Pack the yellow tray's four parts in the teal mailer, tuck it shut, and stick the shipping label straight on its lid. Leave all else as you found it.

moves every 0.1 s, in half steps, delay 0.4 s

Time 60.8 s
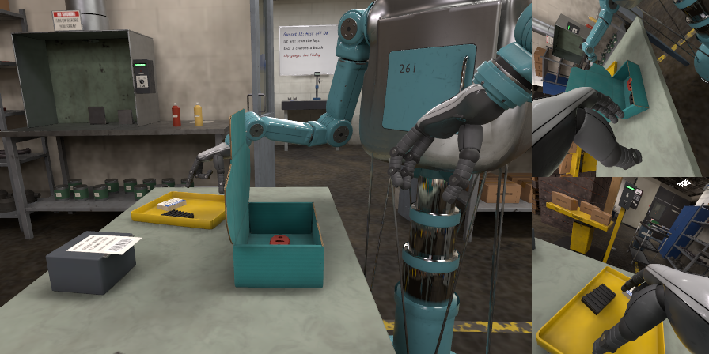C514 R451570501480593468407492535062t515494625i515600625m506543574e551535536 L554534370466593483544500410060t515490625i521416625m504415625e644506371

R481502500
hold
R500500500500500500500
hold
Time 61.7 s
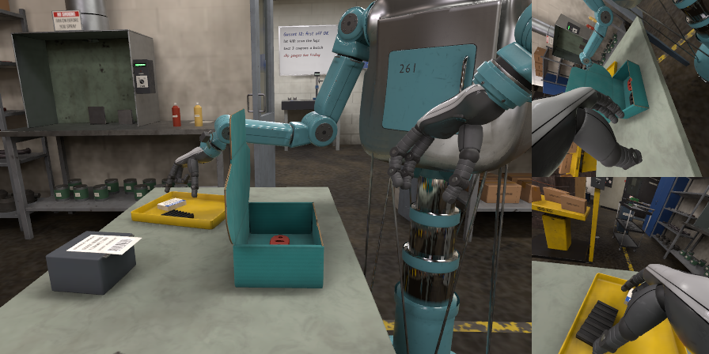C514 R438572500478591464415501552062t515494625i515600625m506543574e540533526 L554534370466593483544500410060t515490625i521416625m504415625e644506371

R497548490
R498536497
R500520500
hold
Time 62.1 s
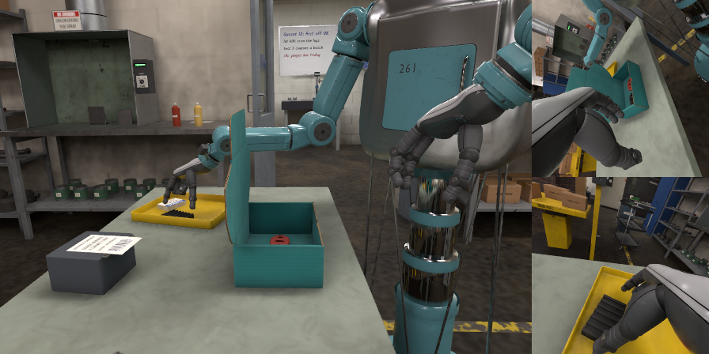C514 R437581497479591464415501552062t515494625i515600625m506543574e539532523 L554534370466593483544500410060t515490625i521416625m504415625e644506371

R500500500
hold
Rt500501500i500498500
Rt500507500i500492500
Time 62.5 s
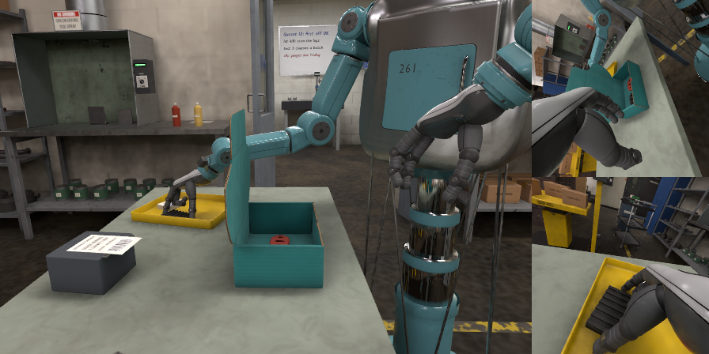C514 R436588497478591464415501552062t515494625i515600625m506543574e537531521 L554534370466593483544500410060t515490625i521416625m504415625e644506371

Rt500510500i500489500
Rt500510500i500490500
Rt500499500i501500500
Rt500504501i500496501m500500498
Rt501509501i501490501m500500497
Rt501511501m500500497
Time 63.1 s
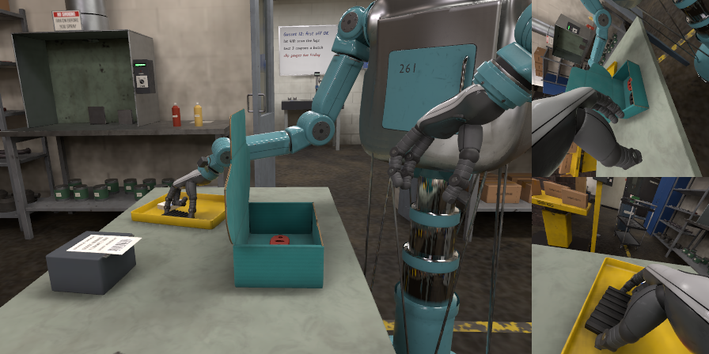C514 R436588497478591464415501552052t515500625i515592625m506543574e537531521 L554534370466593483544500410060t515490625i521416625m504415625e644506371

Rt501512500i501488500m500500497
Rt500512500m500500497
Rt500512500i500488500m500500497
Rm500500497
